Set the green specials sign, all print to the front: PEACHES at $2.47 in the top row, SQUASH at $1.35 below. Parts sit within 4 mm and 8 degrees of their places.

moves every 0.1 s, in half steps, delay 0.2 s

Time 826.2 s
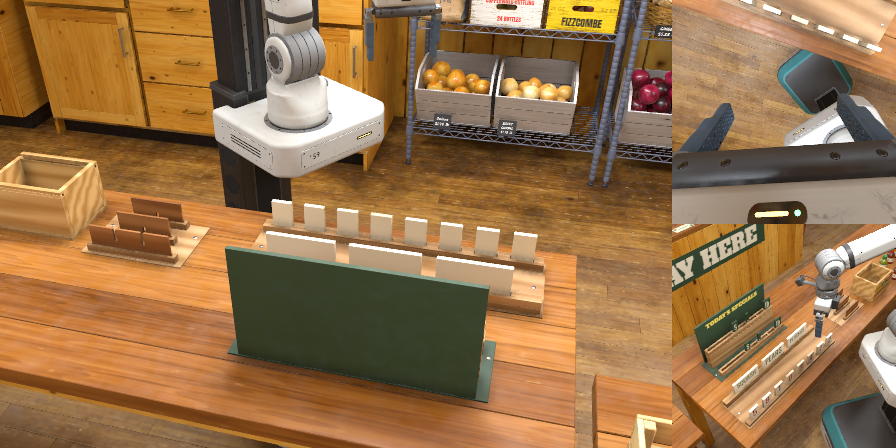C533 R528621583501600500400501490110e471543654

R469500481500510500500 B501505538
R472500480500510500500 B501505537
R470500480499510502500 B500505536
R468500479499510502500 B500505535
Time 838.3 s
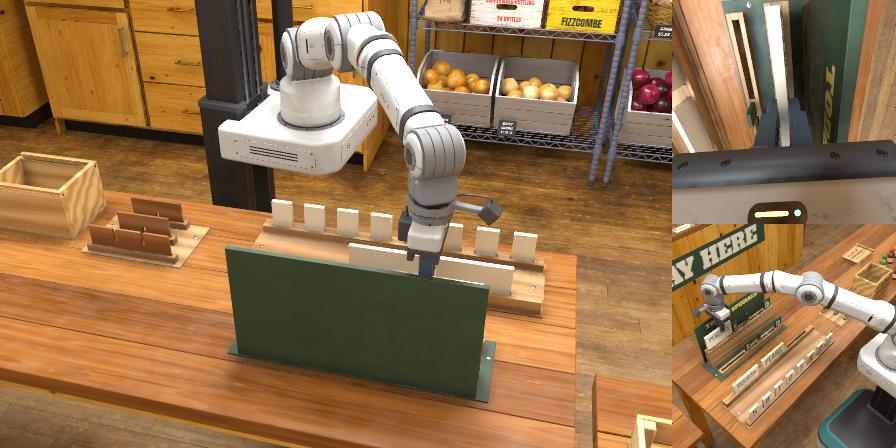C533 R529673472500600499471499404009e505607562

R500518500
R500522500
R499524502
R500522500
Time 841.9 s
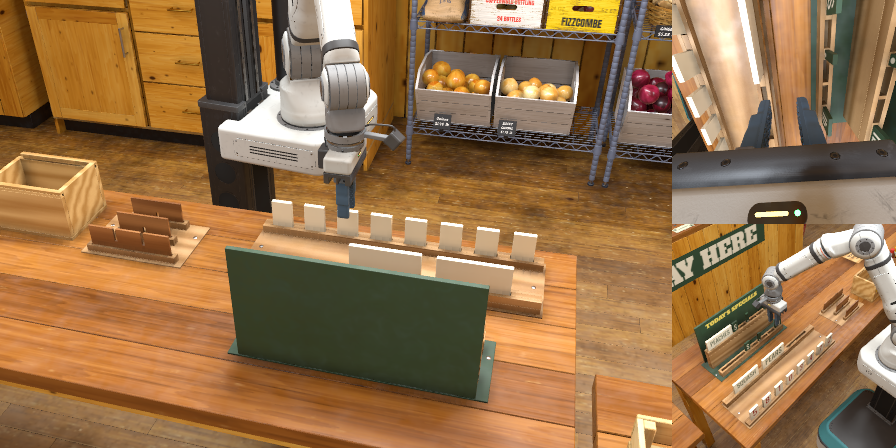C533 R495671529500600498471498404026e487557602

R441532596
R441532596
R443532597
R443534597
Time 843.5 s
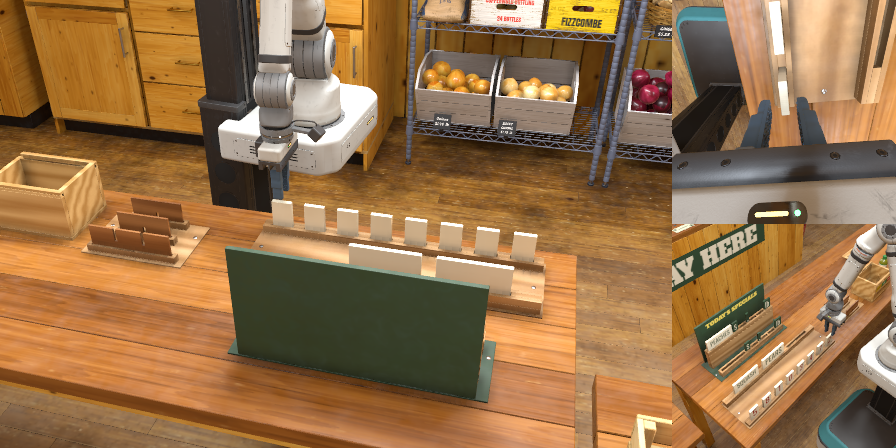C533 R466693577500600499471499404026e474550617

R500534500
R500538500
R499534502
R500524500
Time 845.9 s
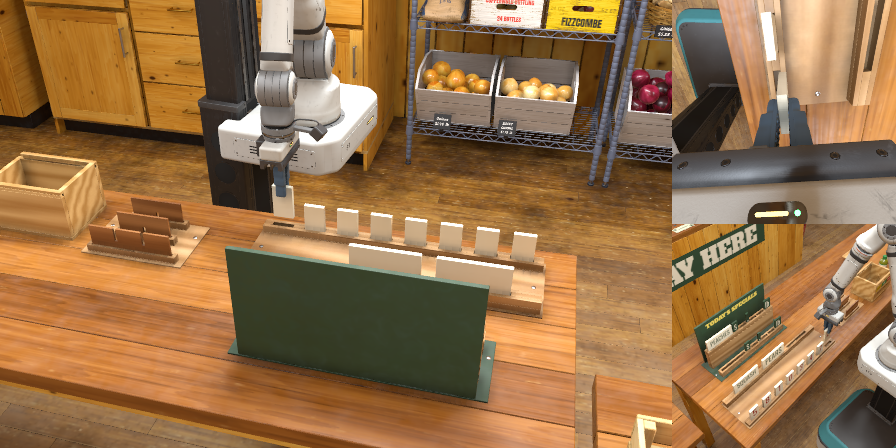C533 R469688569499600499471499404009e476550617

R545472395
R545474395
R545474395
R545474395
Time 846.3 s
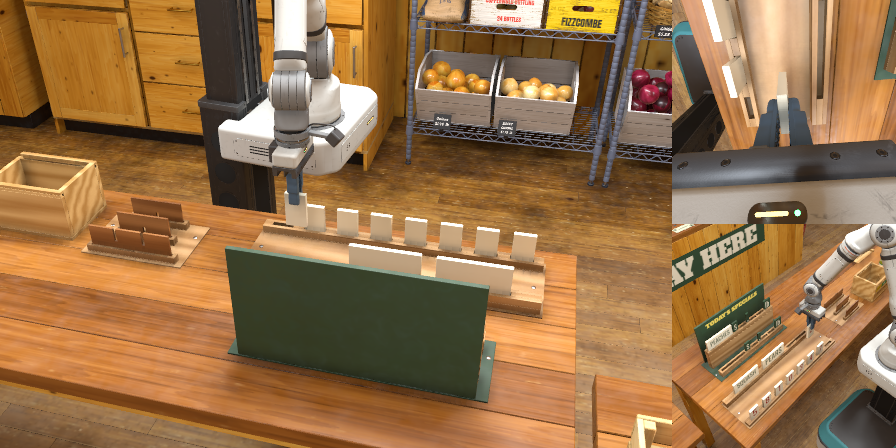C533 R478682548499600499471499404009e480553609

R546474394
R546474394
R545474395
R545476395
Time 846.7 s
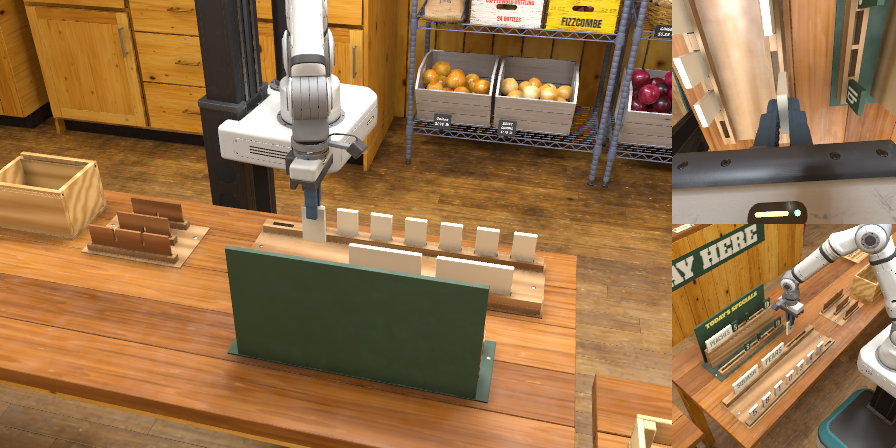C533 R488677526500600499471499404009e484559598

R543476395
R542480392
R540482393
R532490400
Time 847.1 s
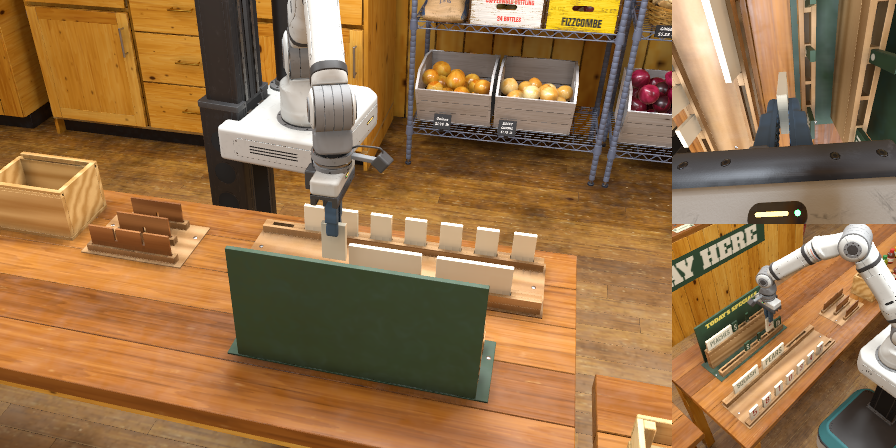C533 R497672504500600499471499404009e488569586

R522496413
R510504434
R502506457
R498506479
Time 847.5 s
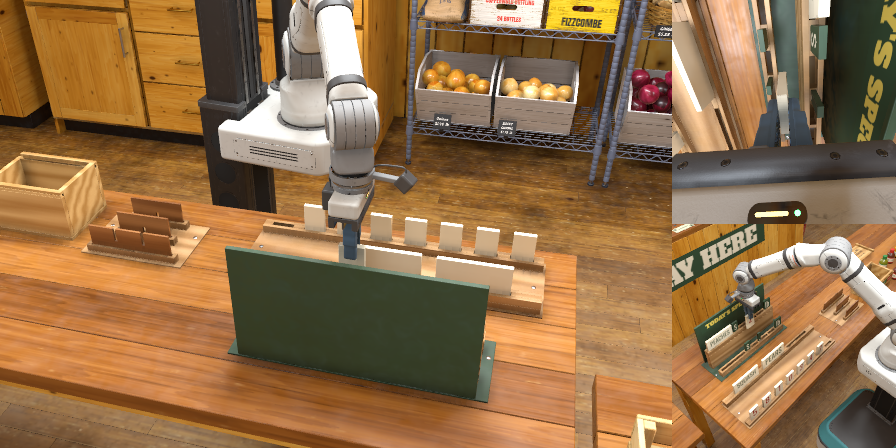C533 R502671487500600499471499404009e491582574

hold
hold
hold
R497502488
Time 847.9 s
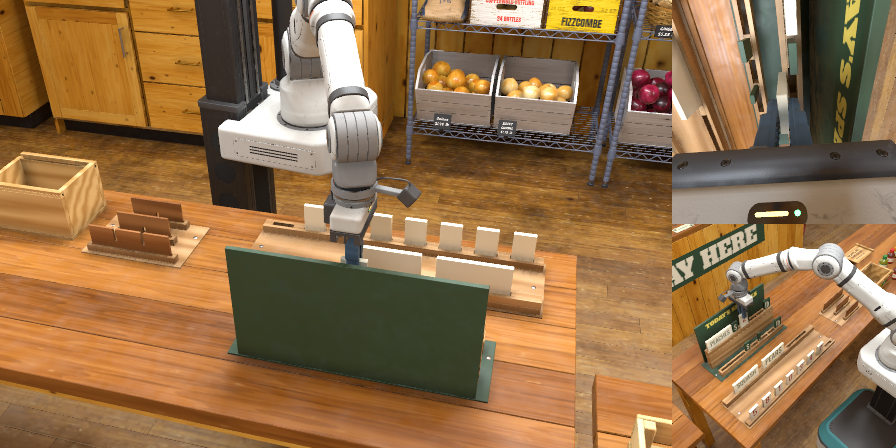C533 R502672484500600499471499404009e491584572

R495504478
R496508480
R498508490
R499508497500500500500
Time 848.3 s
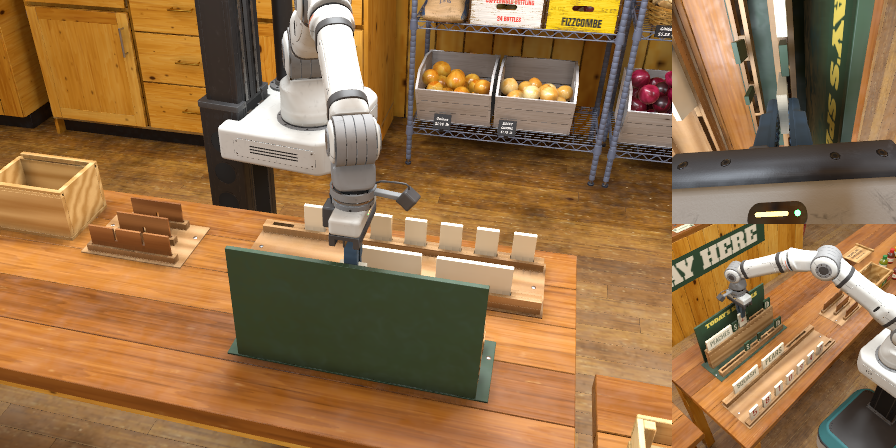C533 R501673481500600499471499404009e491588570

R500512500
R500518500
R499522502
R499526502
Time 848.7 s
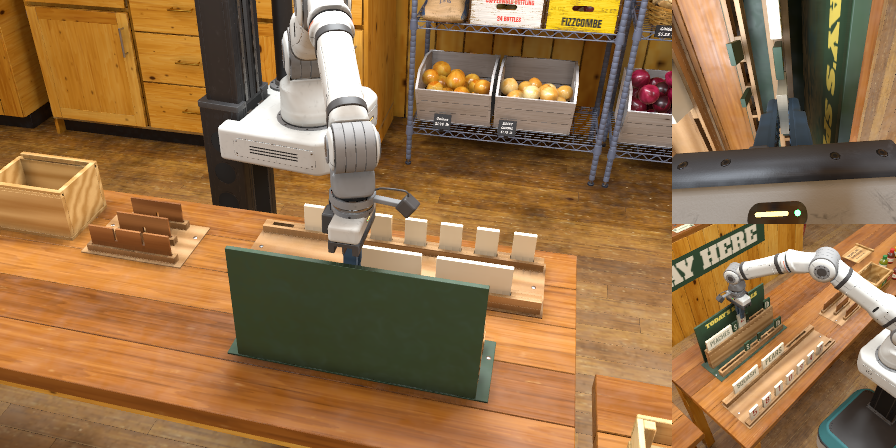C533 R501675481500600499471499404009e491589569

R500522500
R500512500
hold
R500500500
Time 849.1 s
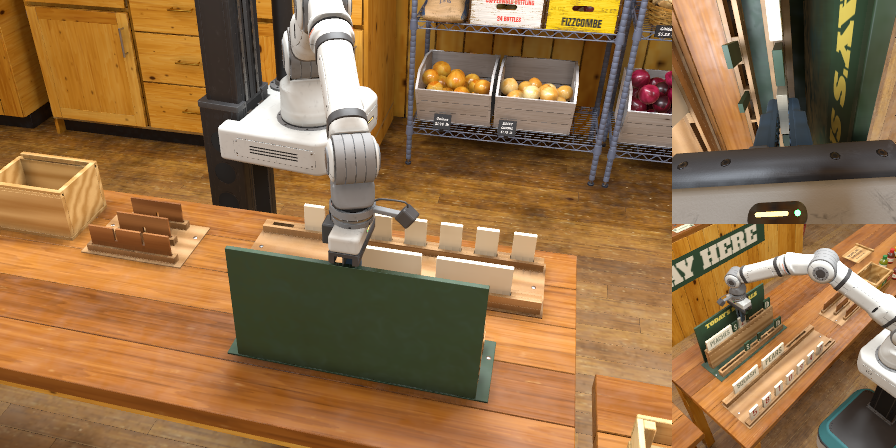C533 R501679481500600499471499404009e491590568

hold
R500500500500500500517
hold
hold
hold
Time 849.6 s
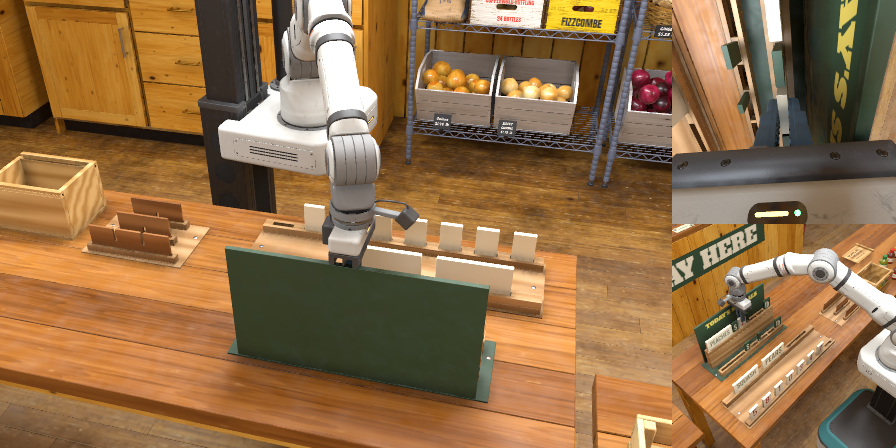C533 R501679481500600499471499404015e491590568

hold
hold
hold
R500500500
hold
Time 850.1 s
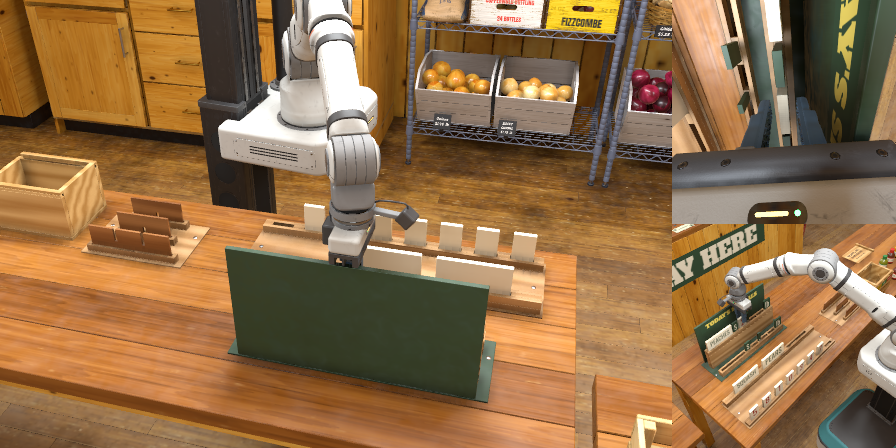C533 R501679481500600499471499404026e491590568

hold
R500484500
R500466500
R499444502
R499432506
R500430515
R500436529
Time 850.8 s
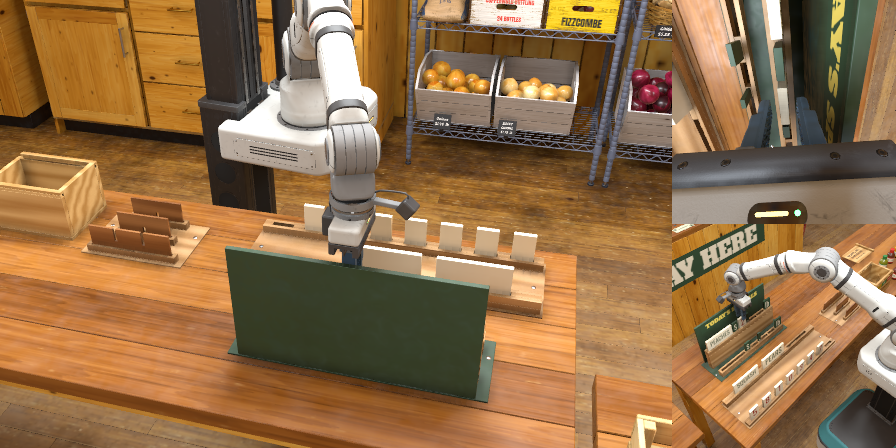C533 R501672481500600499471499404026e490587571

R500452544
R499466555
R499482570
R500494583
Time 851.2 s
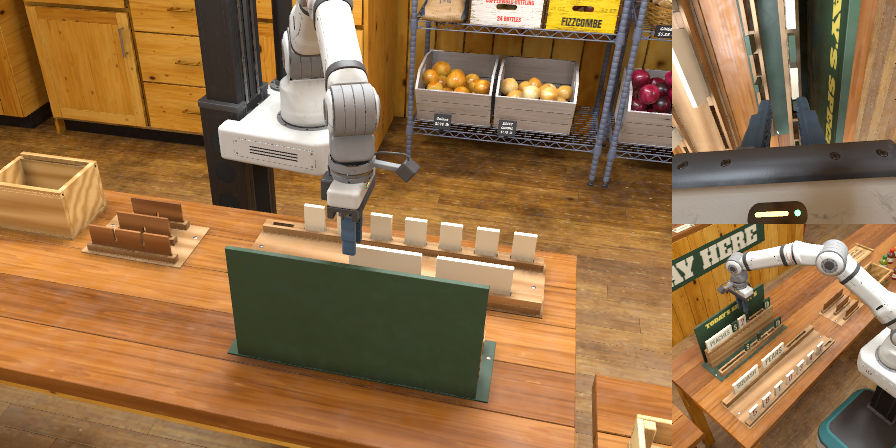C533 R501659489500600499471499404026e490577579

R500508597
R500518606
R499526609
R498530611
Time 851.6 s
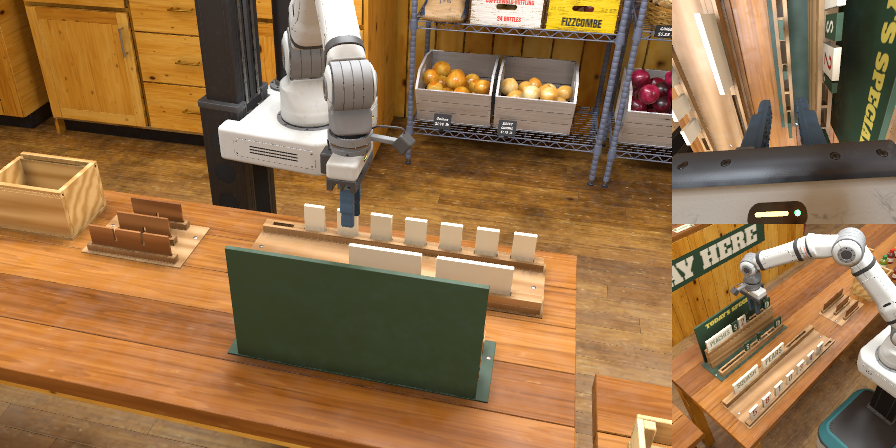C533 R501660505500600499471499404026e489564592

R498532611
R501532610
R501532610
R499534609
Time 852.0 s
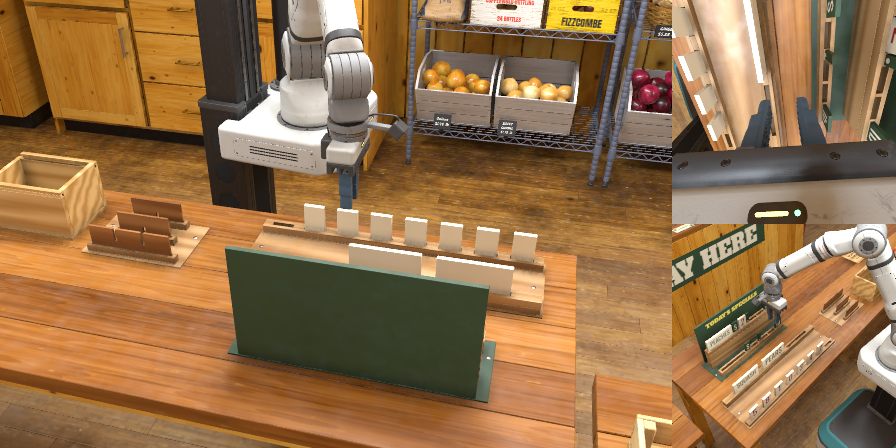C533 R500666528500600499471499404026e488555606

R500538607
R499544603
R500552592
R498556576
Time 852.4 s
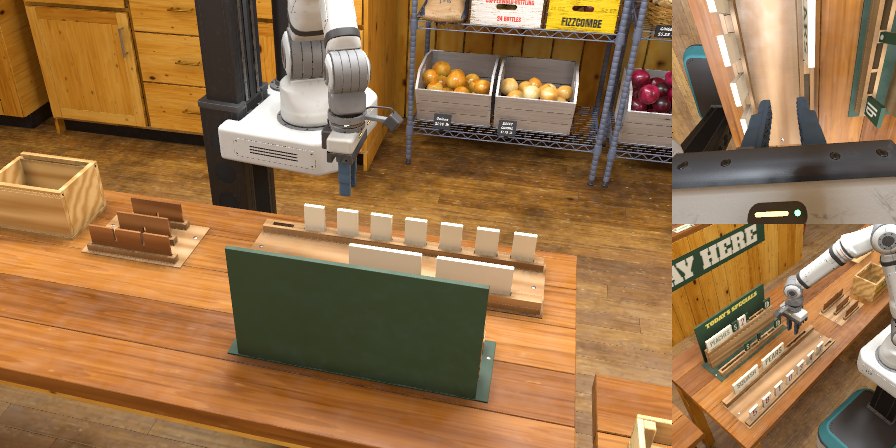C533 R501674550500600499471499404026e488550617

R498562558
R499562541
R500554524
R501538512
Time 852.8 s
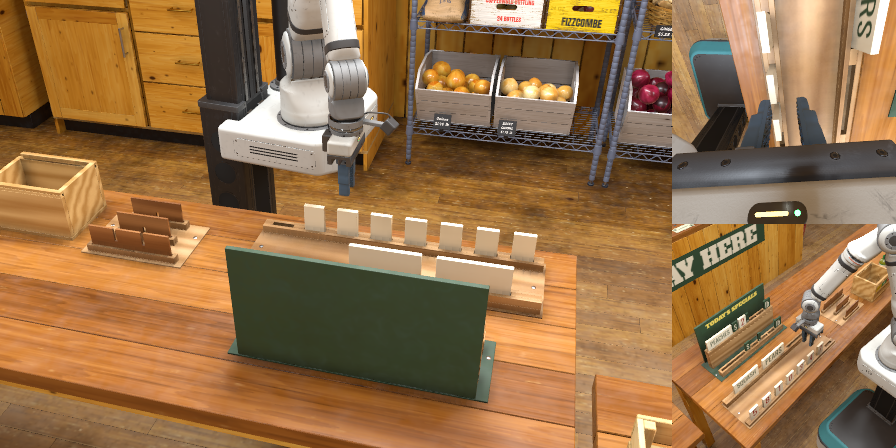C533 R500688565500600499471499404026e489551615

R501520503
hold
hold
hold
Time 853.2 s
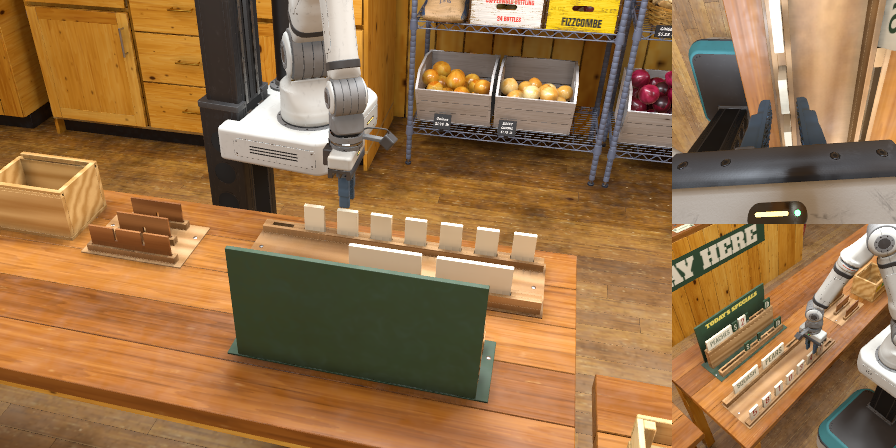C533 R501693567500600499471499404026e491553611

R500510500
R500520500
R500532500
R500538500
R502534501
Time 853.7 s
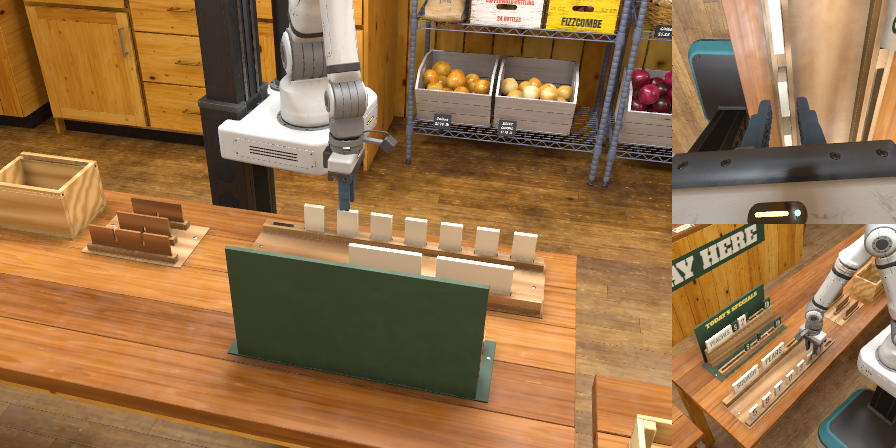C533 R501696567500600499471499404026e491555607

R500524500
R499512502
hold
R500500500
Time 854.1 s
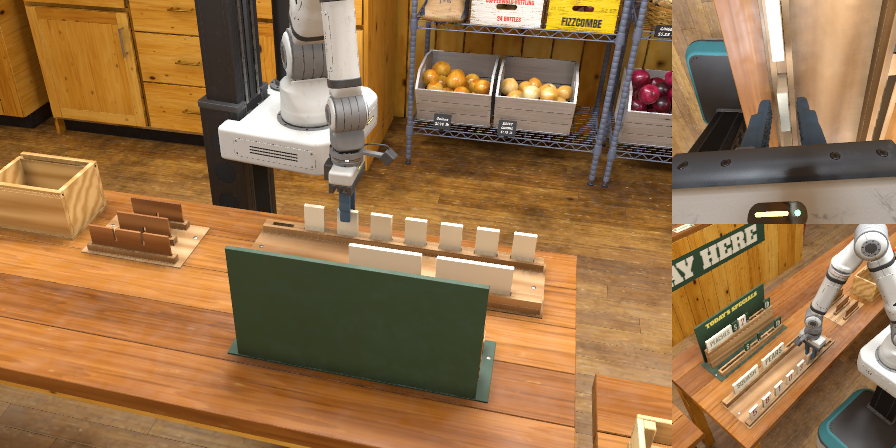C533 R501702567500600499471499404026e493558602

R501500498500500500474
hold
R500500500
hold
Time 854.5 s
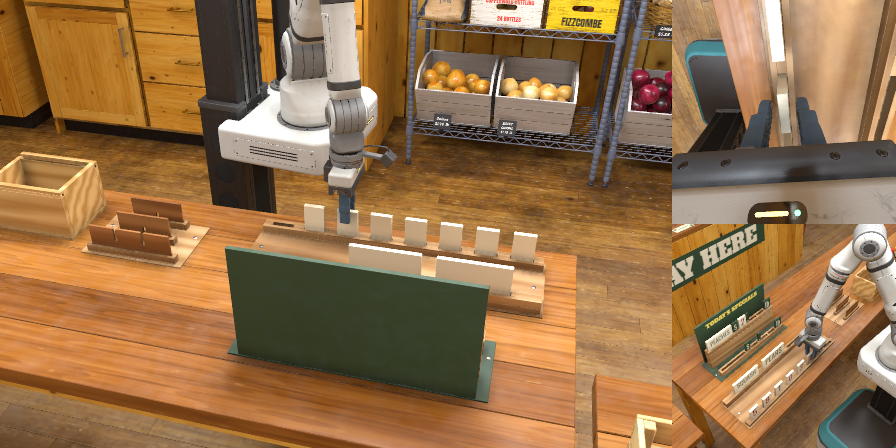C533 R501702567500600499471499404024e493558602

hold
hold
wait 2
R500486500
R500470500
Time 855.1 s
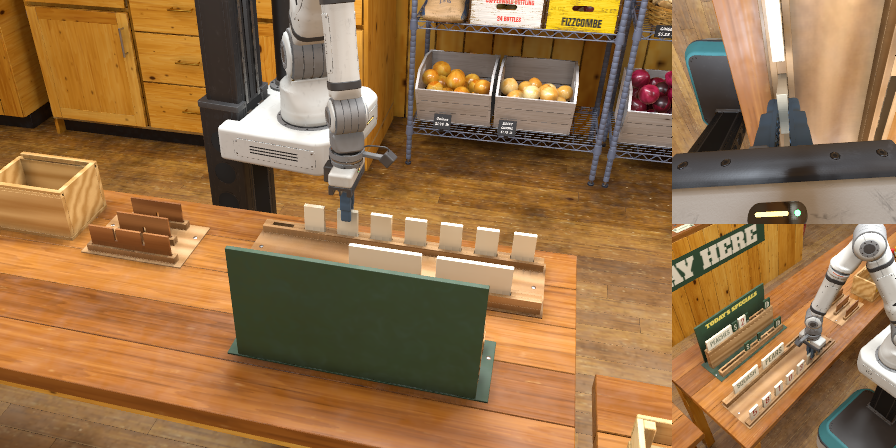C533 R501702567500600499471499404009e493558602

R500452500
R499442497
R498440481
R492446464
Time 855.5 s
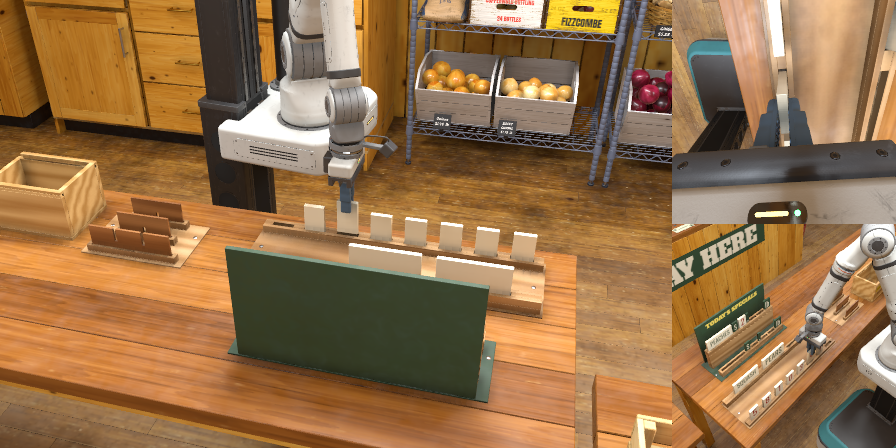C533 R500692566500600499471499404009e491553610

R489452438
R487456417
R485462403
R483466398
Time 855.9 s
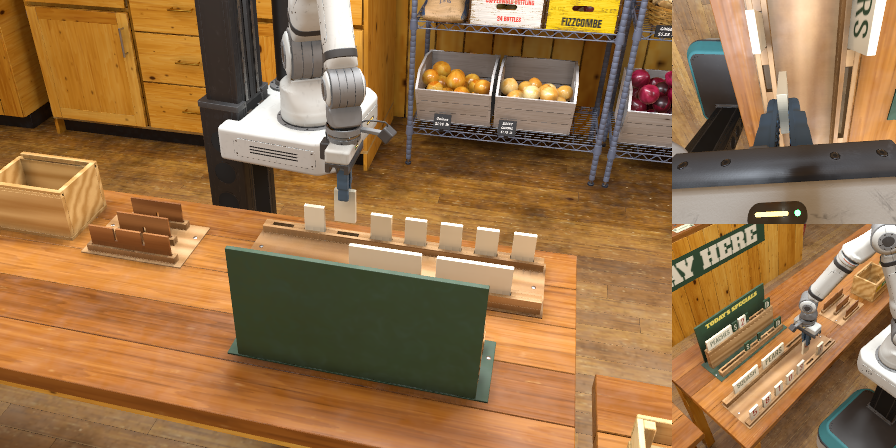C533 R499683555500600499471499404009e488552613

R481472397
R481474397
R482476395
R483476393
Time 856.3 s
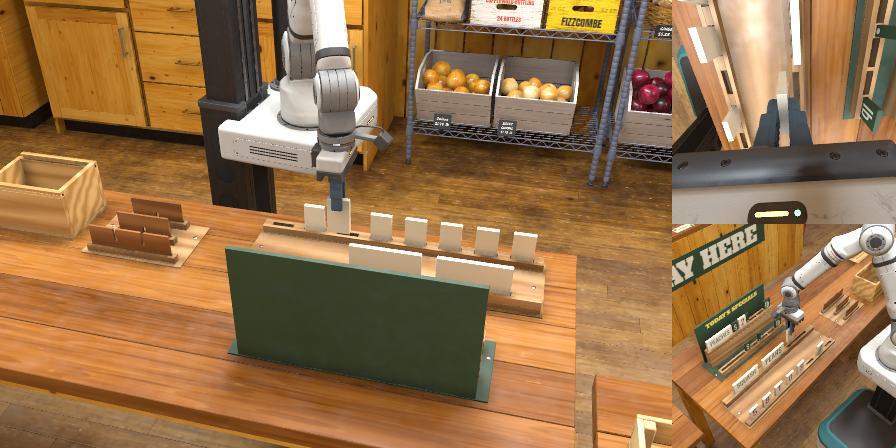C533 R494676532500600500471500404009e487556603

R482478395
R482480395
R480484394
R479490396
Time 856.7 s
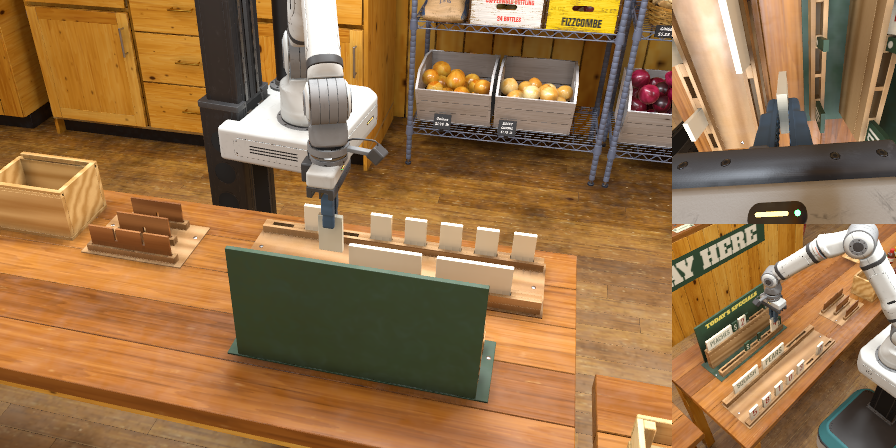C533 R491672513500600500471500404009e485564591

R480496408
R483502422
R486506443
R491506463
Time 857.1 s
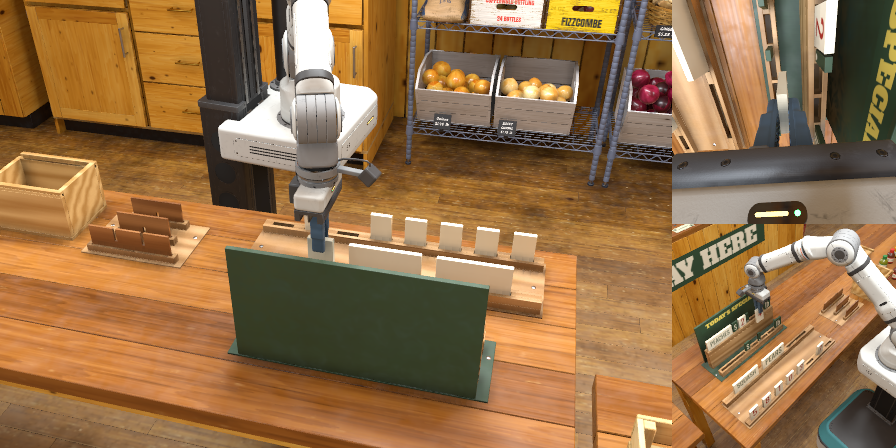C533 R487671494500600500471500404009e484576579

R495504482
hold
hold
hold
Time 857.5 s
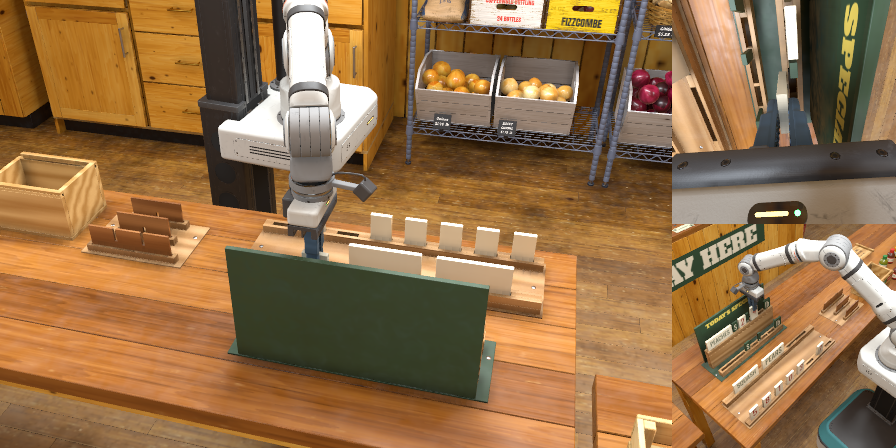C533 R486672489500600499471499404009e483580575

R499502488
R495504478
R496508480
R498510490
R499508497
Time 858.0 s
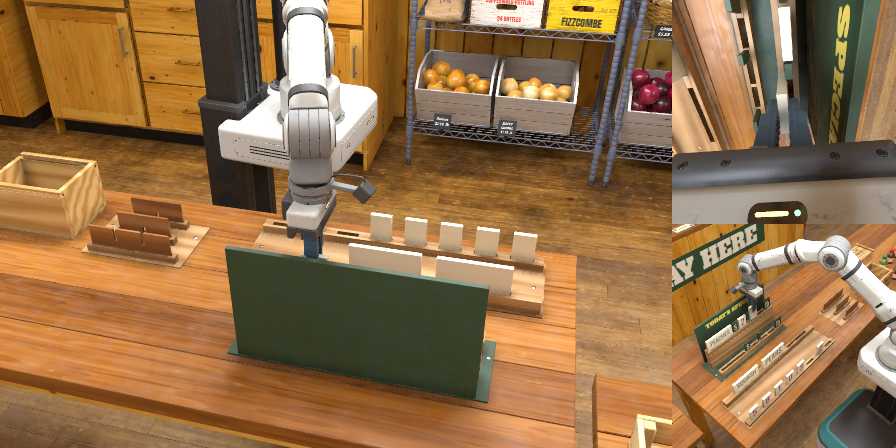C533 R485673486500600499471499404009e483582573

R500512500
R500518500
R499524502
R500526500
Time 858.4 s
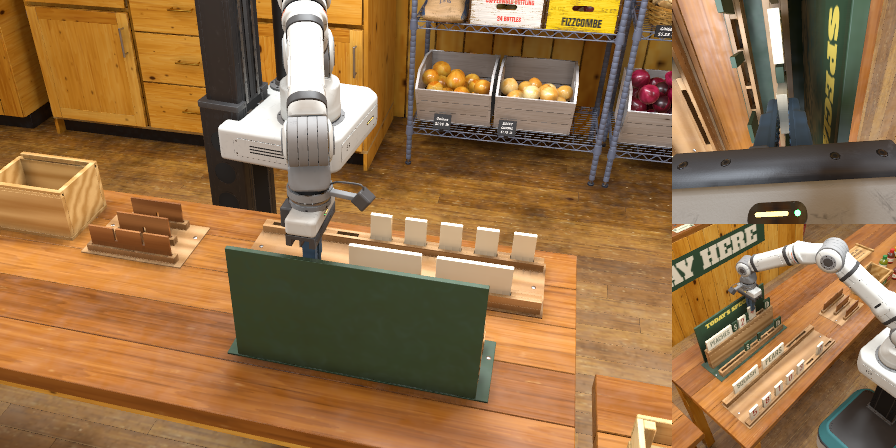C533 R485675485500600499471499404009e483583572

R500522500
R500512500
hold
hold
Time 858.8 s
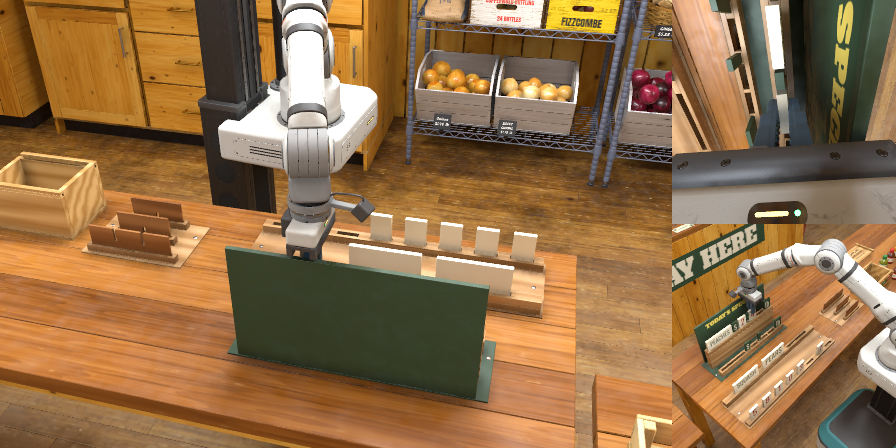C533 R485680485500600499471499404009e483585571

R500500500502500501517
hold
R500500500
hold
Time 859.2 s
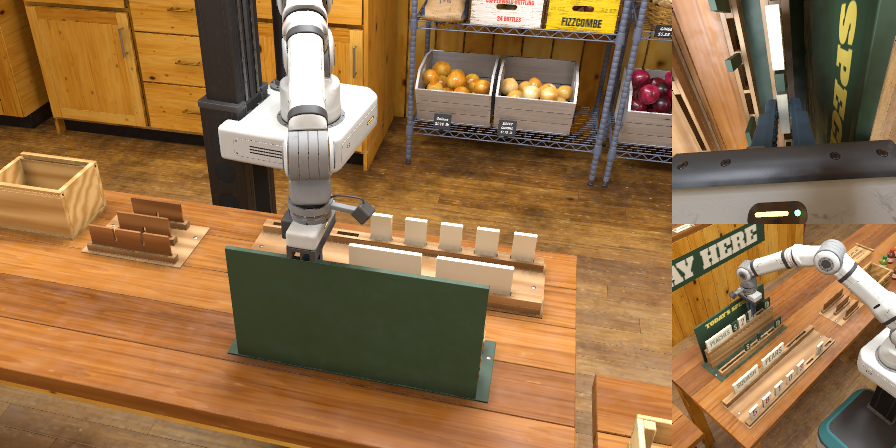C533 R485680485499600500471500404021e483585571

hold
R500500500
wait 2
R500484500
R500466500
R500442500
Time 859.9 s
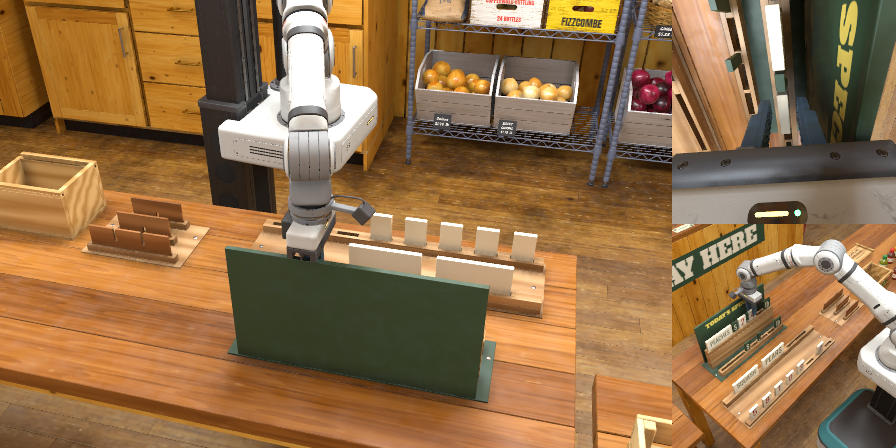C533 R485680485499600500471500404026e483585571

R500428504
R499424513
R499430522
R499444532
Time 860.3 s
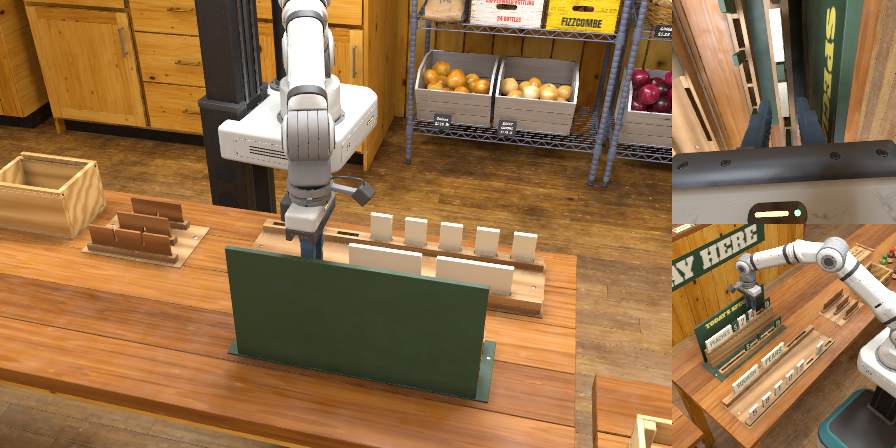C533 R485668486499600500471500404026e483580575

R499458541
R499474555
R498488567
R499506581
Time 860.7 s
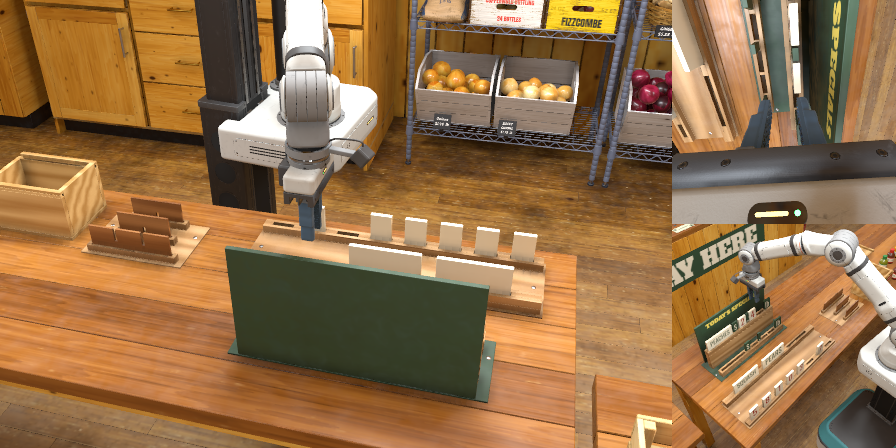C533 R485656495499600500471499404026e483571584

R499520590
R497534598
R498542602
R497546604500500500500
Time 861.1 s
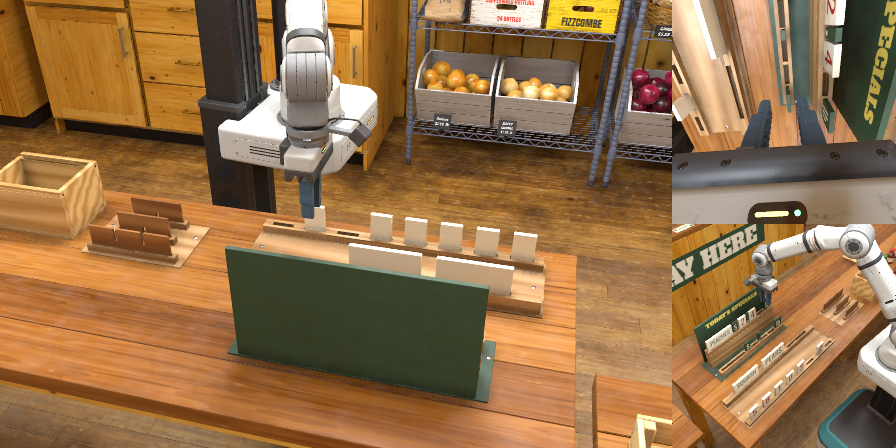C533 R484659510499600499471499404026e482561596

R499548605
R498548607
R498548607501500498500
R499548605
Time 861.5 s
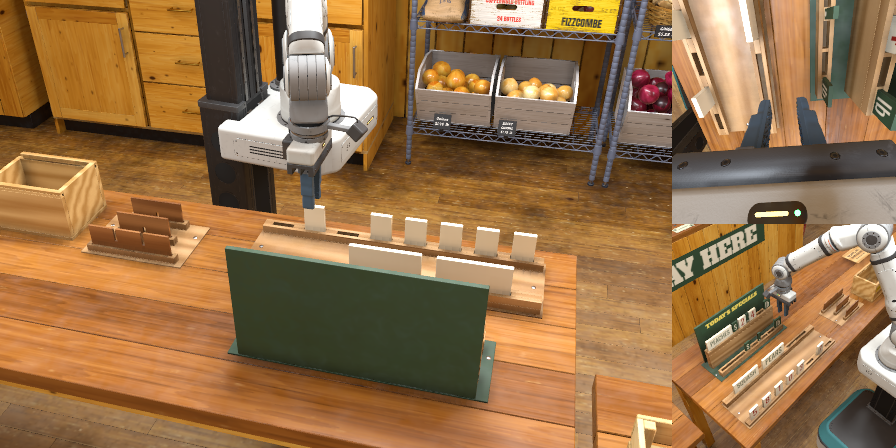C533 R484670534499600499471499404026e482554607

R499550605
R498552602
R498552600
R497552589
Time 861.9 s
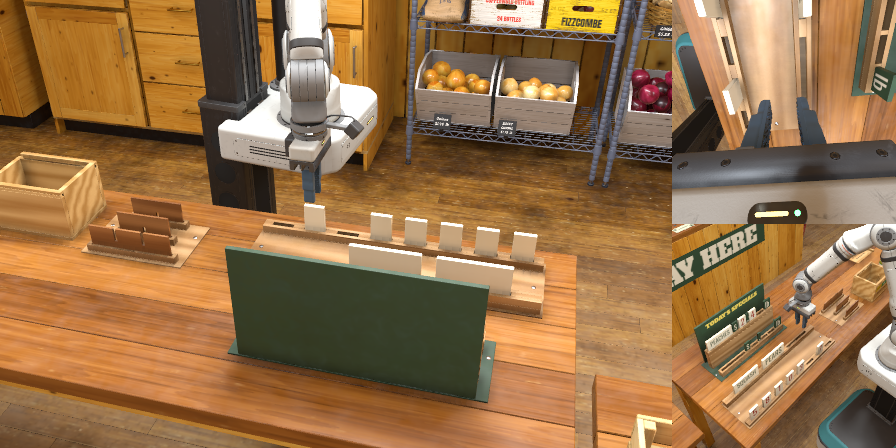C533 R484679553500600499471499404026e482551615

R497548573
R500542548
R501532527
R500518511
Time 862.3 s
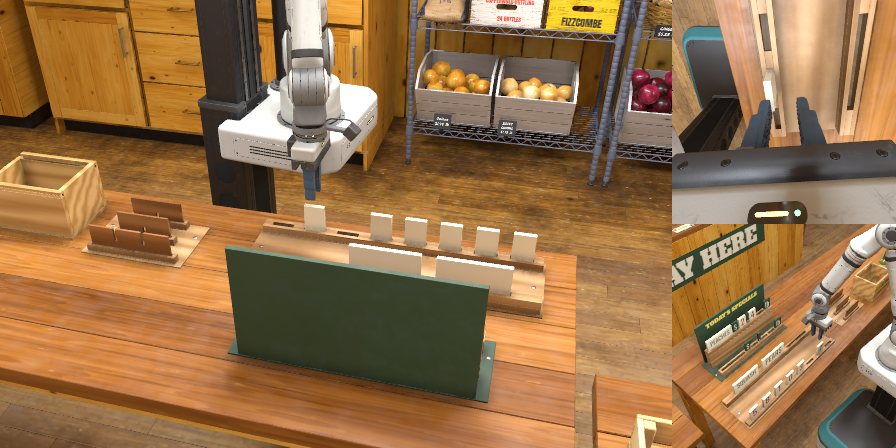C533 R483691570500600499471499404026e482550615

hold
hold
hold
R501508498
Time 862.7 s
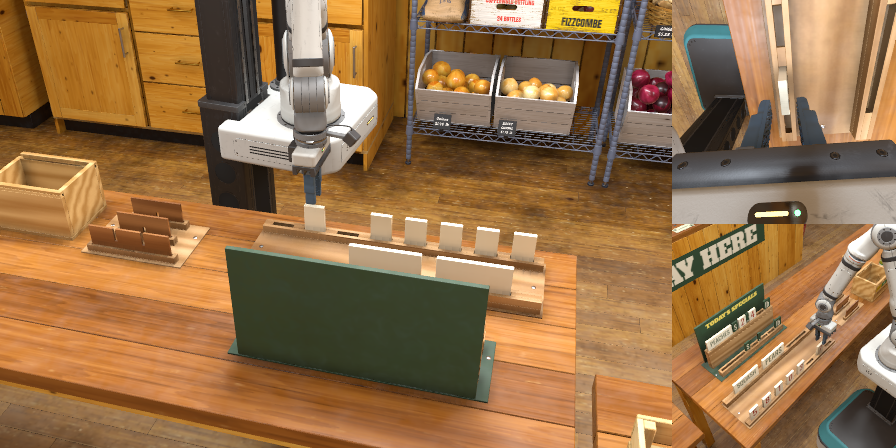C533 R483693572500600499471499404026e482551614

R500520500
R500532500
R502538501
R502534501
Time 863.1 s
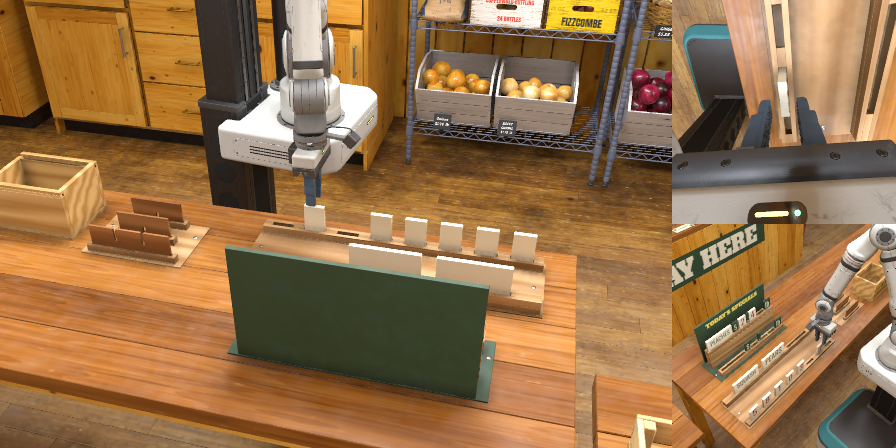C533 R483696572500600499471499404026e482553610

R500524500
R500512500
hold
hold
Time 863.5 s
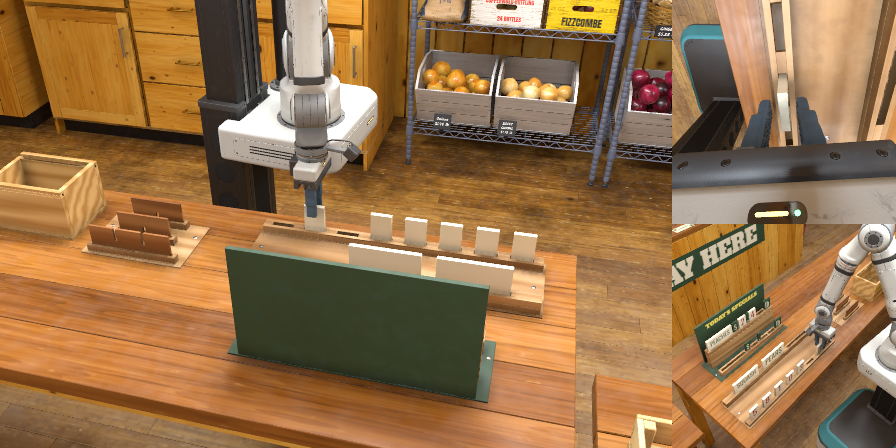C533 R483702572500600499471499404026e482556604

R500500500500500500474
hold
hold
hold
hold
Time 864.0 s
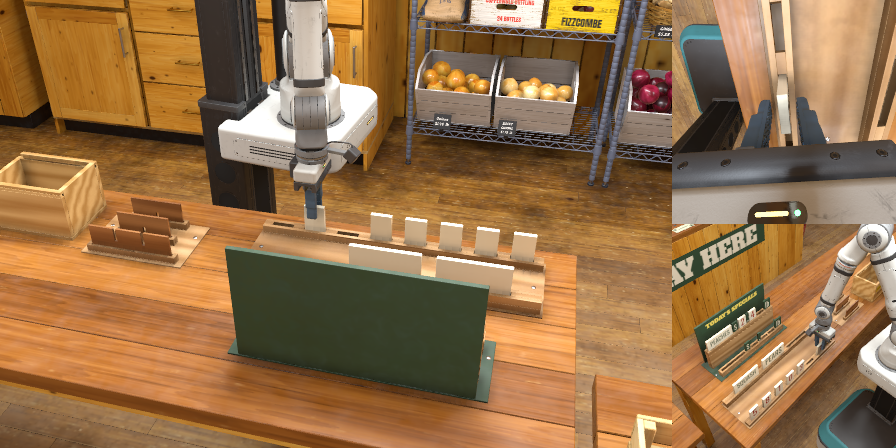C533 R483702572500600499471499404020e482556604

hold
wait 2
R500486500
R500470500
R499456502
